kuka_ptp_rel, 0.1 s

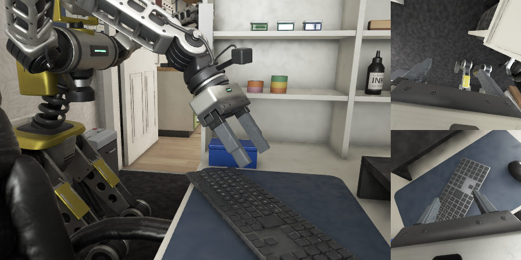R joints -44 135 17 91 84 -33 66, 581 -426 131, 58 -22 -79, -35 -94 0, 78. L joints 137 63 -118 107 -67 98 -140, 388 309 240, 0 0 -100, 0 -100 0, 110. Torso joints 281. Camera 573 -935 286, -17 96 -23, 98 17 1

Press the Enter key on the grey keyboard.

R: PTP_REL {A1 1.47, A2 -0.36, A3 -0.34, A4 1.29, A5 -0.36, A6 -0.61, A7 0.28}
R: GRIP(110.0)
